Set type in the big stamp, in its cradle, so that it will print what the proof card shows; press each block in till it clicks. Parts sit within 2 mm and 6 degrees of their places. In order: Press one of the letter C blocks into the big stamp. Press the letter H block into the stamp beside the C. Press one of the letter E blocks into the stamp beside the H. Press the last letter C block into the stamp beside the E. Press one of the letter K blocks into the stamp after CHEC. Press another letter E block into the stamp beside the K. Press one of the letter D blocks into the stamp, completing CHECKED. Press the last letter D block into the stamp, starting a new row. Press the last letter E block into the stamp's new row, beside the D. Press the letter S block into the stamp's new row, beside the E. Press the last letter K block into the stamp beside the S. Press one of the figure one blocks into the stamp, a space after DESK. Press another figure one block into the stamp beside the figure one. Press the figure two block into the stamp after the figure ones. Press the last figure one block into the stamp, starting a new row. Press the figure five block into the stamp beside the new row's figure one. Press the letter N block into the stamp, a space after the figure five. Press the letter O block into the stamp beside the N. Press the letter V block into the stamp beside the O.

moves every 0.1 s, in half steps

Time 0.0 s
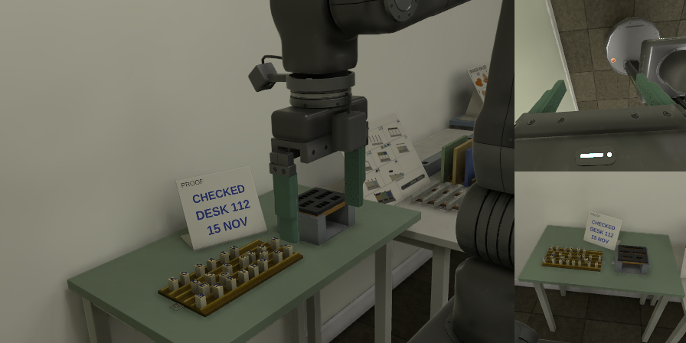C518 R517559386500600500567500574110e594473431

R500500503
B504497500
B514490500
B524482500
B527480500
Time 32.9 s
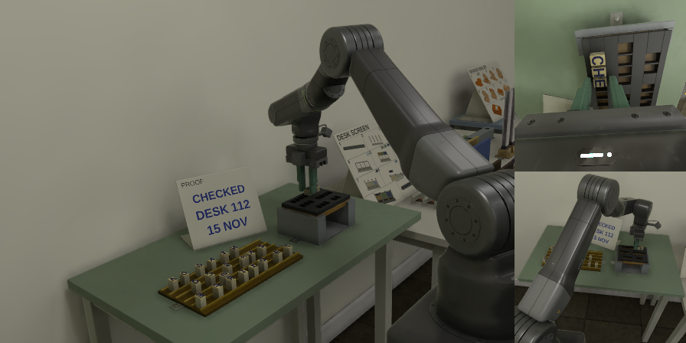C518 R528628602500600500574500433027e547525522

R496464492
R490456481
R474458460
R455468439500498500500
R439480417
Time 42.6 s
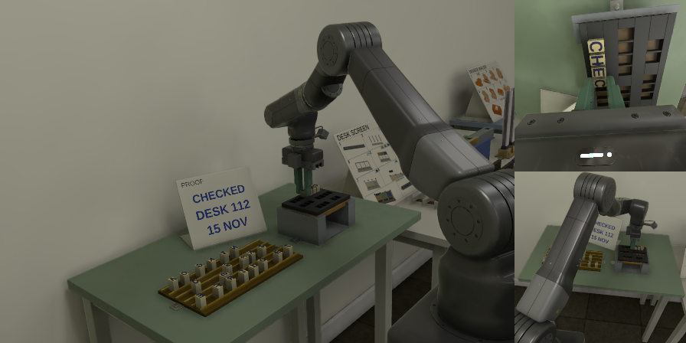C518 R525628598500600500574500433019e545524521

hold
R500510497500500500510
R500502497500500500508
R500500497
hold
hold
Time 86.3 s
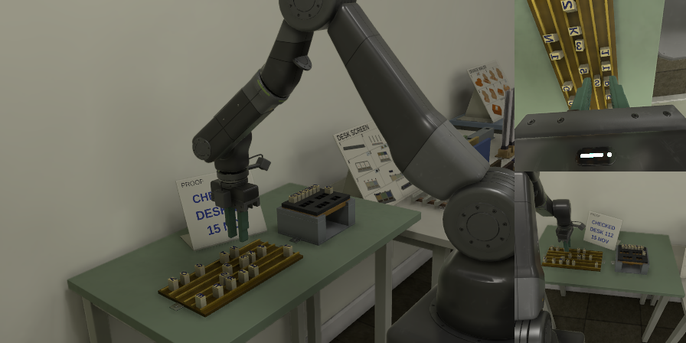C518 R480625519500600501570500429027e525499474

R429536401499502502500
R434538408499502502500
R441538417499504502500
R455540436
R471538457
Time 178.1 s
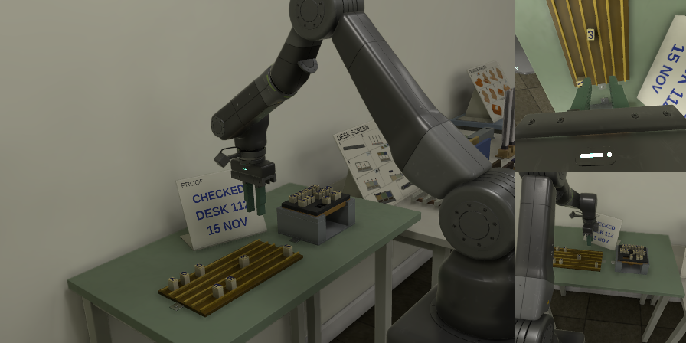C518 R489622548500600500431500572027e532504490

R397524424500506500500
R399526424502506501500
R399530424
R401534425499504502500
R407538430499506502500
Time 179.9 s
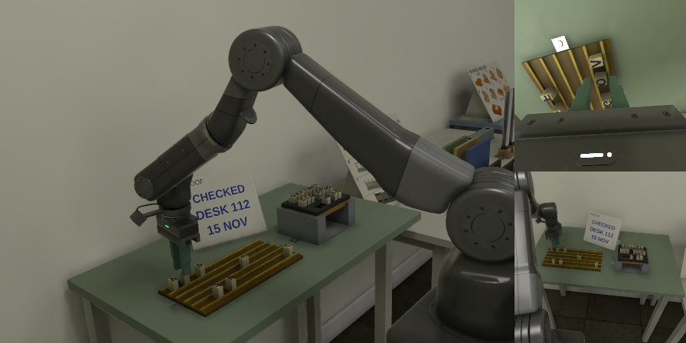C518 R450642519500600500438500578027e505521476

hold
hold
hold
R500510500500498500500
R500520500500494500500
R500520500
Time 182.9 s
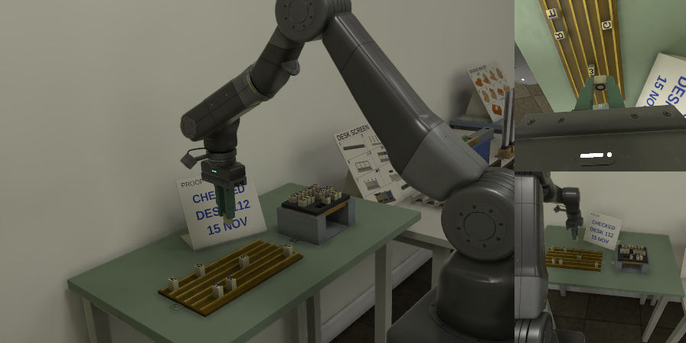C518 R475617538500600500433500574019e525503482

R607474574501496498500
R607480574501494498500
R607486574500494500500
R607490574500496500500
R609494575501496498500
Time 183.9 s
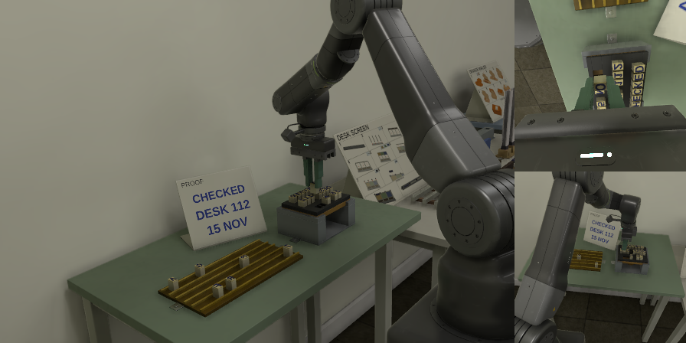C518 R532616578500600500426500568019e551503504

R541532526
R519530511
R504524501
R498512496
hold
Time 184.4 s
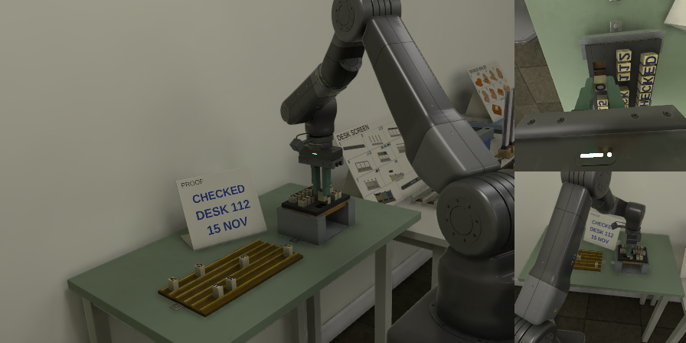C518 R536623581500600500426500567019e552507509

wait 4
R498498496
hold
hold
hold
R500506497
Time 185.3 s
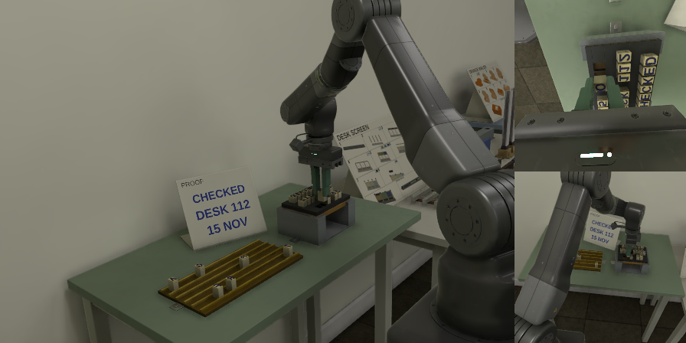C518 R535623580500600500426500567019e552507509

R500514497
R500516497
R500512497
R500508497
R500508497
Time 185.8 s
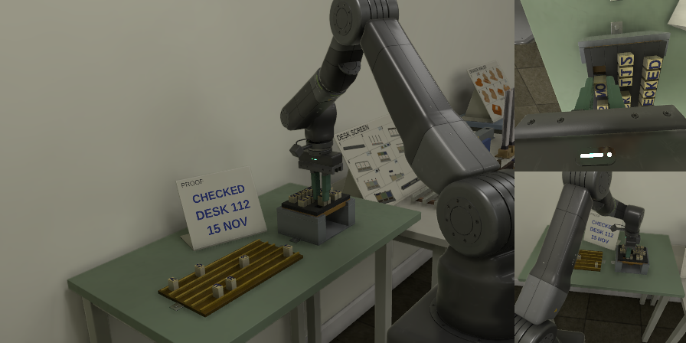C518 R535626580500600500426500567019e551509510

R500512497
R500514497
R500516497
R500516497
R500518497
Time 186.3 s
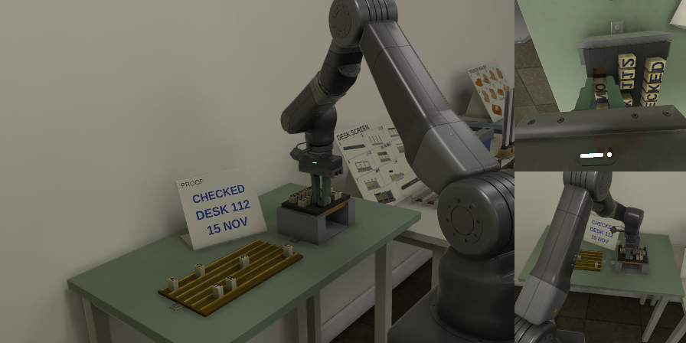C518 R535628580500600501426500567019e551510511

hold
hold
R500510497500500500510
R500502497500500500508
R500500497
hold
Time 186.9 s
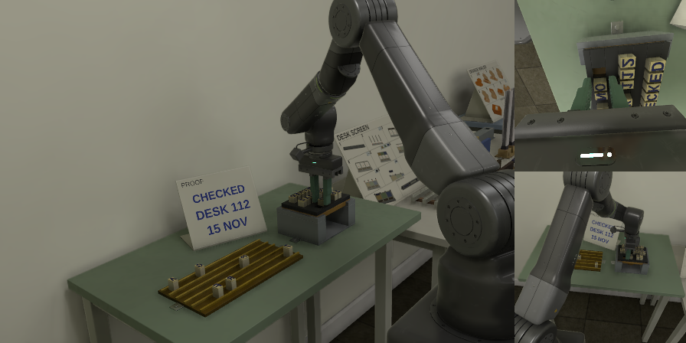C518 R535629580500600500426500567027e551510511

hold
hold
hold
hold
R500488497
R500476497
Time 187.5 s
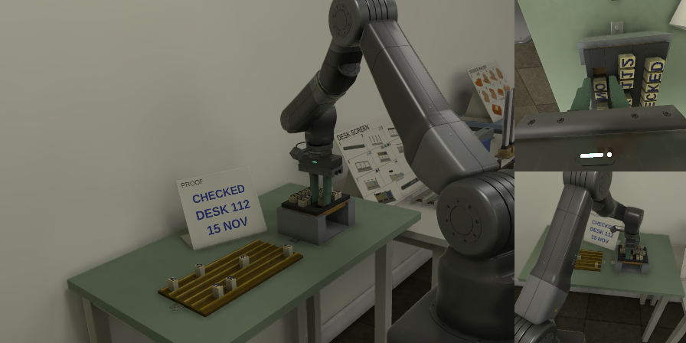C518 R535628580500600500426500567027e551509511

R494462492
R483456483
R459460468
R436470452
R415480434
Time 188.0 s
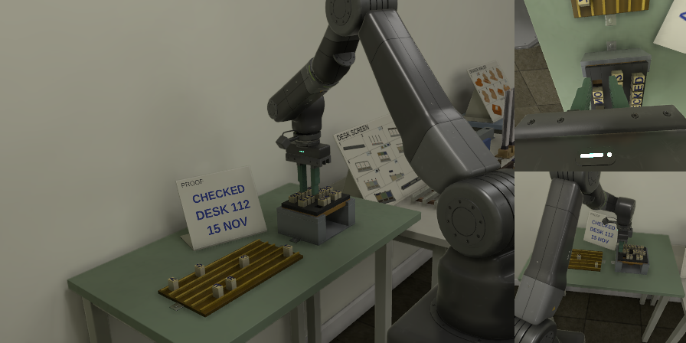C518 R525618573500600501426500567027e549503504

R401490425
R395500420
R395506420
R395510420
R395514420
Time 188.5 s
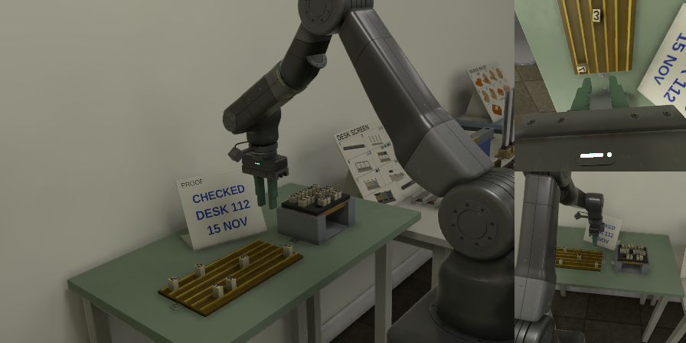C518 R497619552501600501426500567027e536502492

R396518421
R396520421
R398524423
R398526423
R398530423
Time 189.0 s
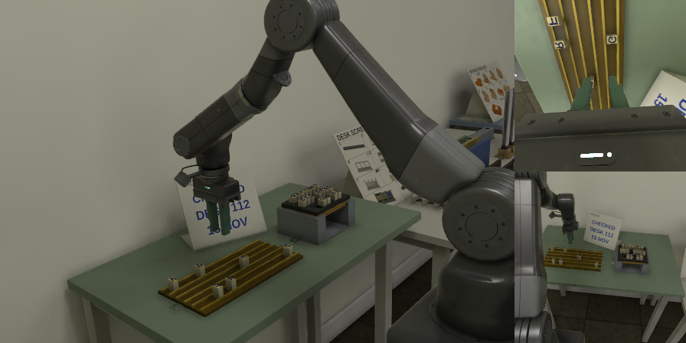C518 R469626531501600501426500567027e520507481

R399534424
R407538430
R416540438
R436542452
R457542467
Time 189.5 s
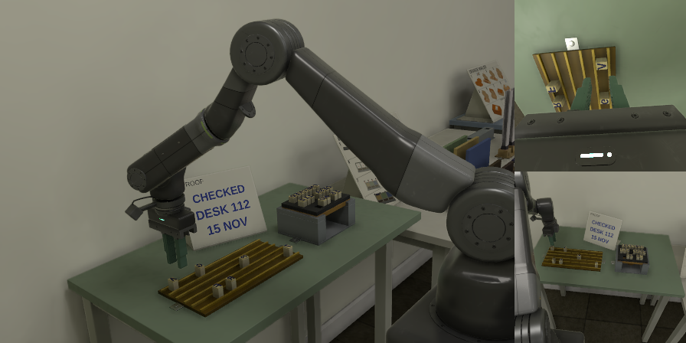C518 R447637515501600501426500567027e506518473

R480534483
R494524495
R501512498
hold
R503498500
hold
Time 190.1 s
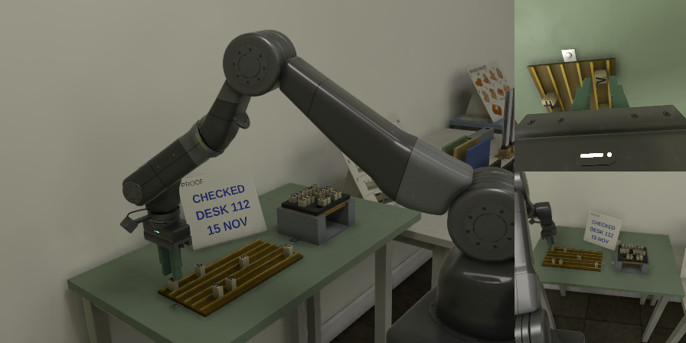C518 R445642514500600500426500567027e502523473

hold
hold
R504498501
R505498504
hold
hold
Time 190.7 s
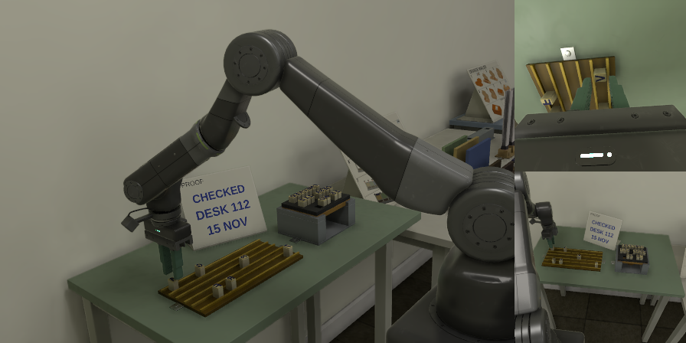C518 R445642514500600500426500567027e502523473

hold
R503510500
R503522500
R502522501
R500512500
hold
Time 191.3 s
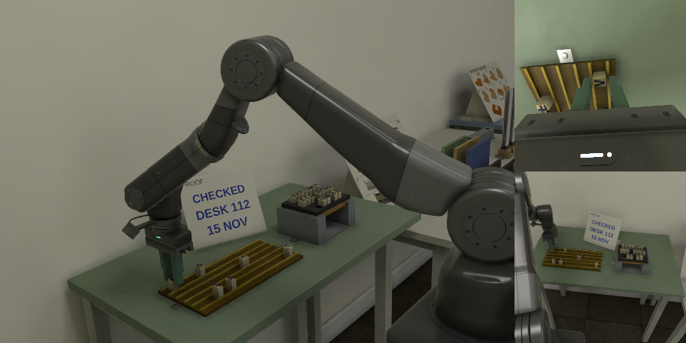C518 R445646514500600500426500567027e501525474

R503500500
hold
hold
R503498500499502502473
hold
R501498498500500500500
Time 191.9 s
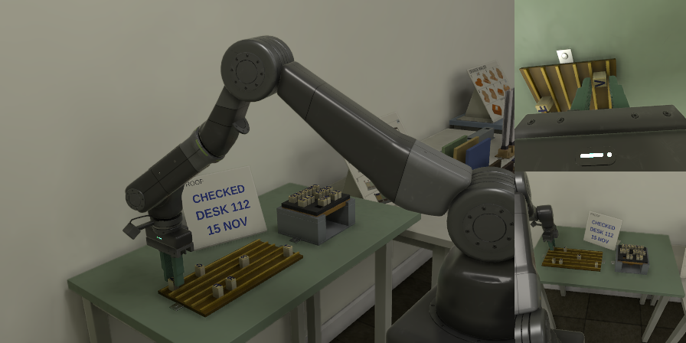C518 R445646514500600500426500568021e501525474

R501498498
hold
hold
R503490500
R503478500
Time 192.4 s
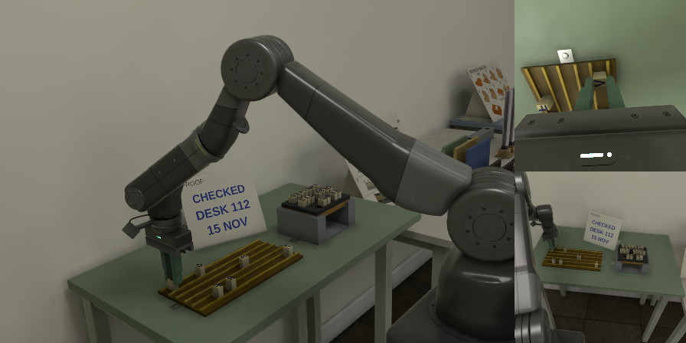C518 R445645514500600500426500567019e501525474

R504460501
R507446504500502500500
R523436514500516500500
R541432529500532500500
R565436547500558500500
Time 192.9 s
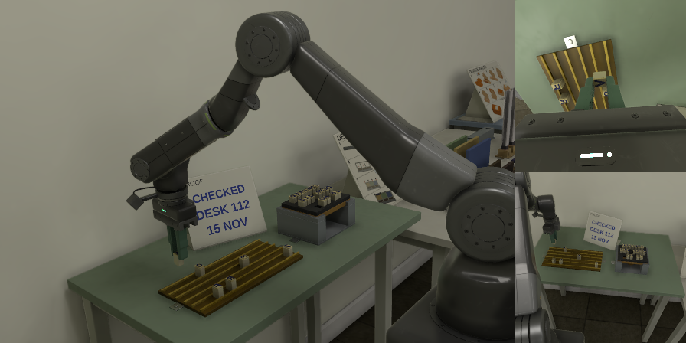C518 R451630519500600500438500579019e508516473

R583444559500580500500
R592452564500592500500
R595458567500598500500
R599466569500600500500
R599472569500600500500
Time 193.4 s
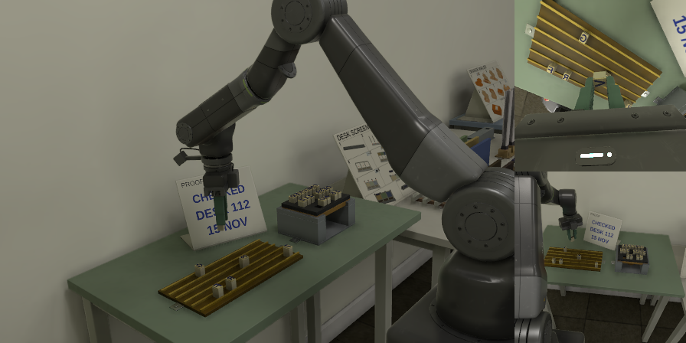C518 R476619536499600500521500598019e524504481

R600476568498600499500
R601478569498600499500
R600484571501600498500
R600486571501600498500
R600490571501602498500
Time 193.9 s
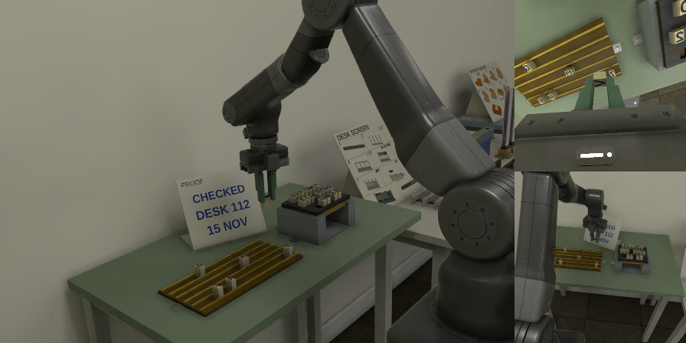C518 R502614555500600500591500542019e537500490

R601494569500602500500
R600500568500600500500
R595504567501598498500
R585510561501594498500
R571514549501584498500
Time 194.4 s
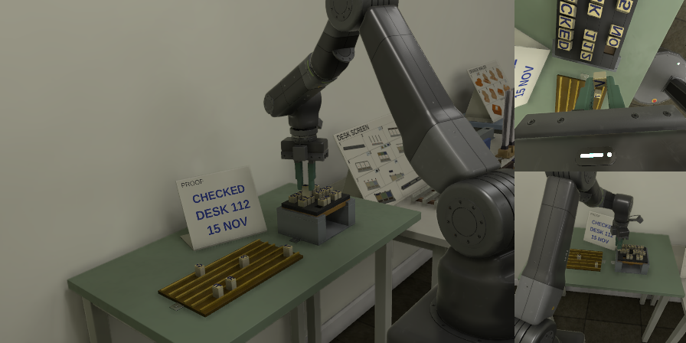C518 R527616573500600500589500455019e549501501

R551524532500564500500
R531530518502542501500
R514528509503520500500
R504520501501506498500
R500510497
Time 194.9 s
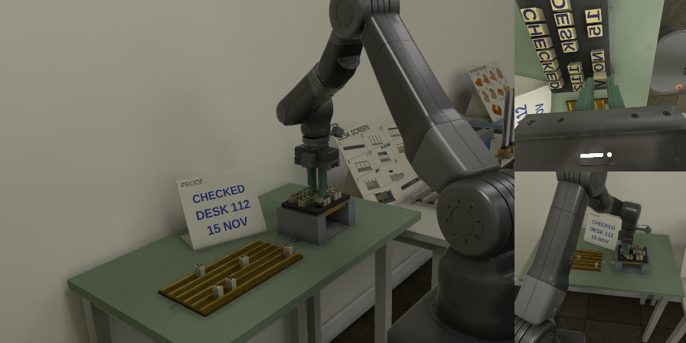C518 R533623577500600500574500433019e551505507

hold
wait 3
R498498496
hold
R498498496
hold
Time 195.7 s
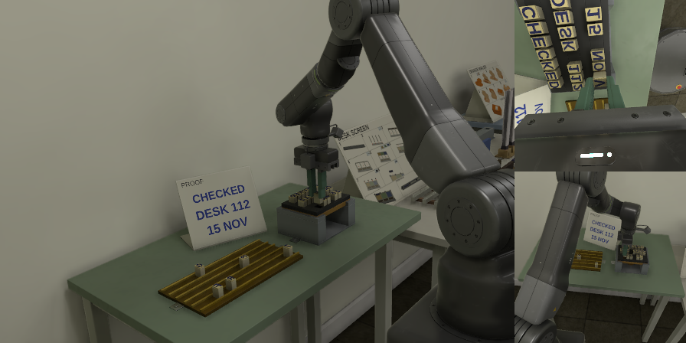C518 R532623577500600500574500433019e550506507

hold
hold
R500506497
R501514498
R501516498
R501512498
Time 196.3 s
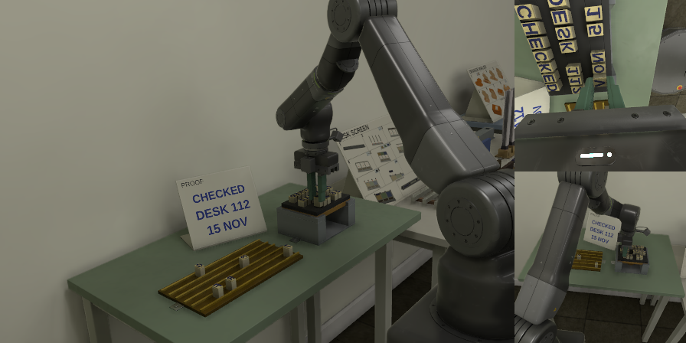C518 R532625577500600500574500433019e550507508

R500510497
R500510497
R500512497
R500514497
R500514497
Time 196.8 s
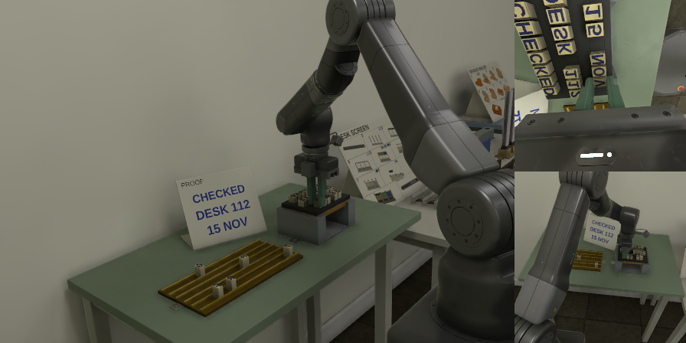C518 R532628577500600500574500433019e549508509

R500518497
hold
R500518497
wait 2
R500508497499500502510
R500502497499500502508
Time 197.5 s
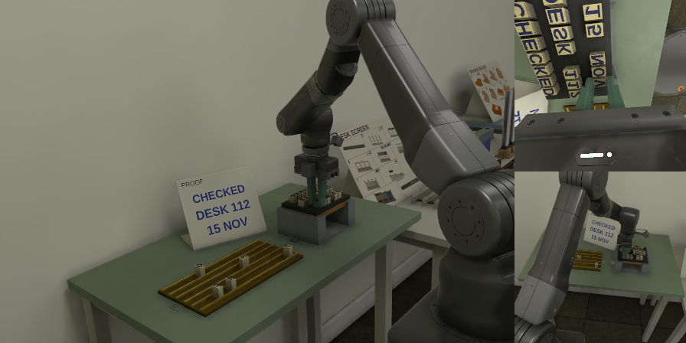C518 R532628577500600500574500433019e549509509

R500500497500500500500
hold
hold
hold
hold
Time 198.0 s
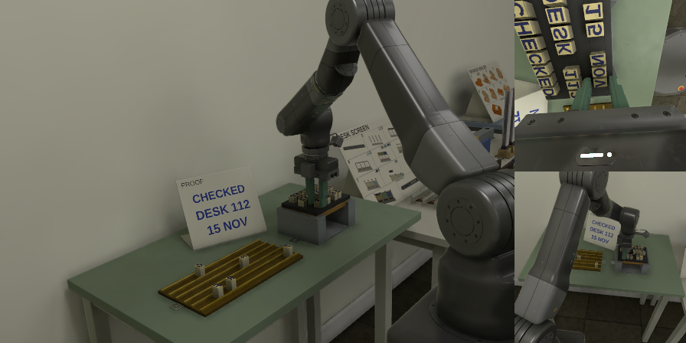C518 R532629577500600500574500433027e549508509

hold
hold
R500486497500500500508
R500472497
R501456496
R504444493
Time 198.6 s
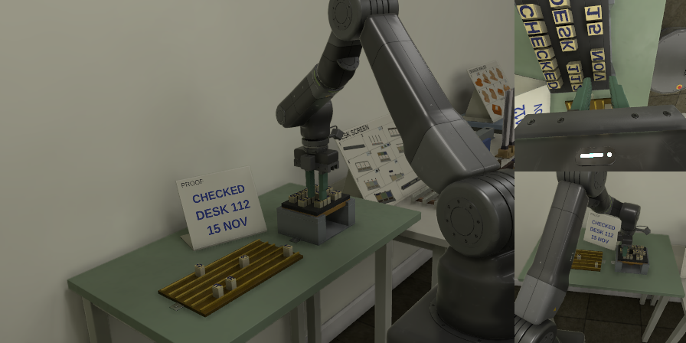C518 R532622576500600500574500433034e550506507

R506430484
R509424476
R512428471
R511440468
R509458474
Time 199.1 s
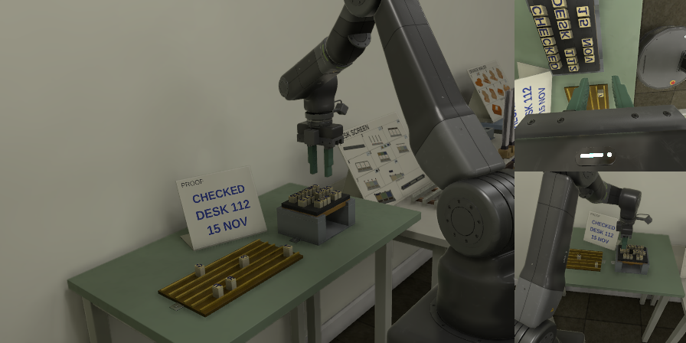C518 R535605570500600500574500433035e556495497

R507472480
R503486490
hold
hold
hold
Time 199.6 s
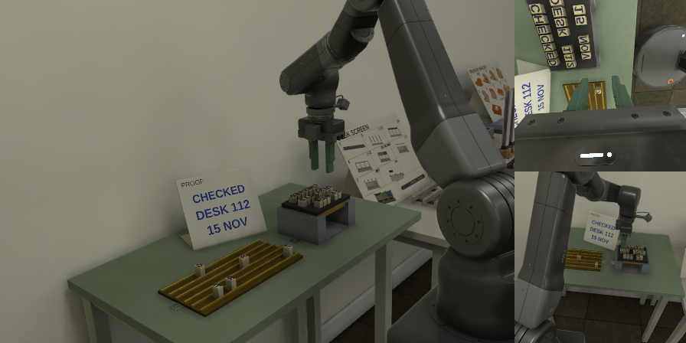C518 R535602569500600500574500433035e557493494

hold
hold
hold
hold
hold
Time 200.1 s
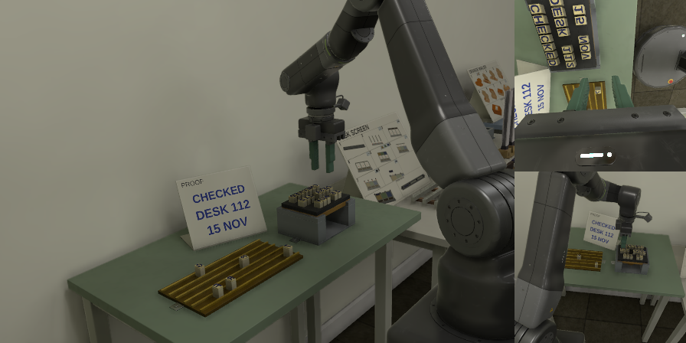C518 R535602569500600500574500433035e557493494

hold
hold
hold
hold
hold
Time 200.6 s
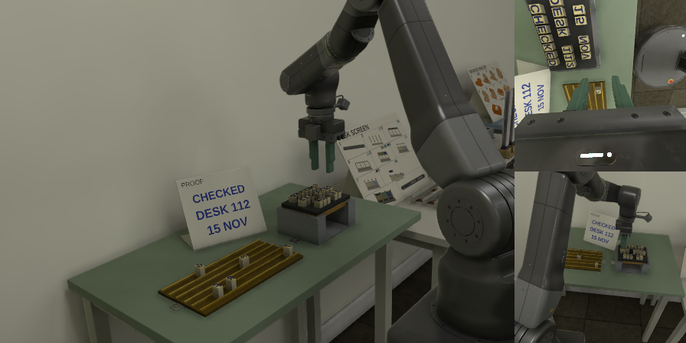C518 R535602569500600500574500433035e557493494

done
